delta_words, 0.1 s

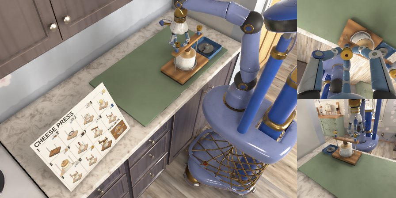R 146 966 1138, 0 100 -1, 71 1 70, 32, tips 0 -22 146, 22 12 146, -22 12 146. Base. Camera 1231, -1 78 62, 100 1 0

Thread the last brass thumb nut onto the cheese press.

R away 1 ccw 30 close 1t500499499i499500500m501500500 B500500500
